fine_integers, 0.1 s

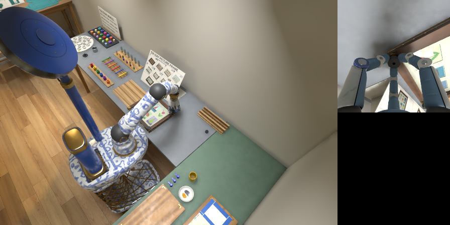R 536 109 880, 0 1 -100, -59 81 1, 23, tips 0 -19 146, 17 9 146, -18 10 146. Base. Camera -55 -665 2186, 34 48 -81, 82 -57 0
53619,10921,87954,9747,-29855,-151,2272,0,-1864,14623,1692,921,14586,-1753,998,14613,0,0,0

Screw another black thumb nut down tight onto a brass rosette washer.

53671,10903,87477,9740,-29867,-142,798,0,-1257,14362,1045,572,14298,-998,509,14279,7,-5,0
